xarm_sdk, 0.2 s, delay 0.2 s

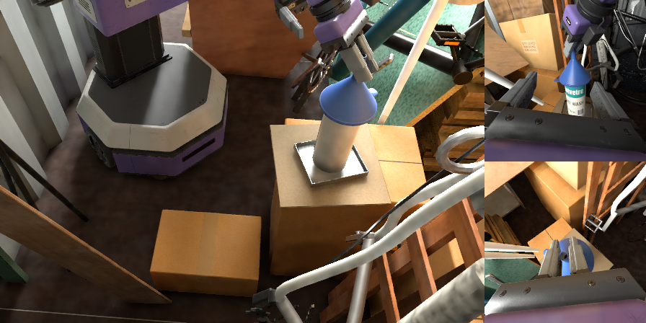R 716 64 753, 65 19 -74, 29 -96 0, 18. L 547 127 743, 97 -24 -7, -25 -93 -28, 94. Camera 1017 -520 1289, -43 41 -80, 66 75 3
right.set_servo_cartesian([716.3, 63.9, 752.9, 179.8, -42.5, 16.8])
right.set_gripper_position(161)
left.set_servo_cartesian([546.9, 127.3, 742.9, -103.9, -73.0, -90.7])
left.set_gripper_position(850)

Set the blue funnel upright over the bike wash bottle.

right.set_servo_cartesian([715.2, 63.5, 739.2, 179.9, -42.4, 16.7])
right.set_gripper_position(0)
left.set_servo_cartesian([546.7, 127.4, 742.9, -103.8, -73.1, -90.8])
